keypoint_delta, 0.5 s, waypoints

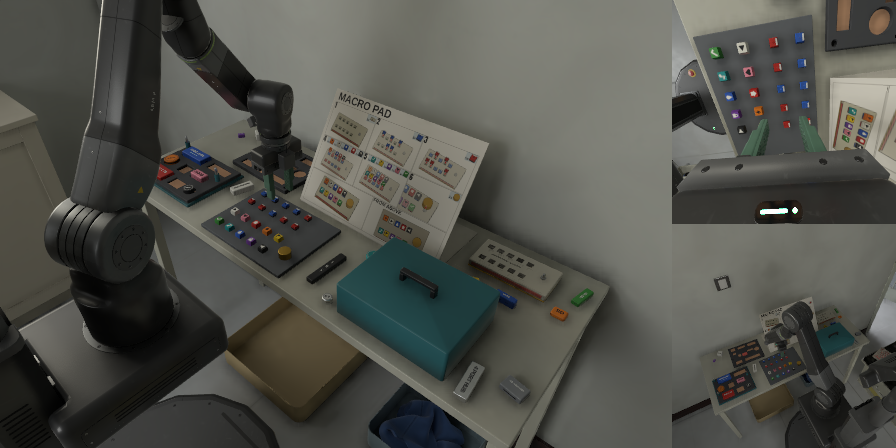R -138 652 956, -1 100 1, 71 0 70, 43. Base. Camera 759, -1 62 78, 100 1 0

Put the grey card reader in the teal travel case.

R638487354499500501502500498 B500500500
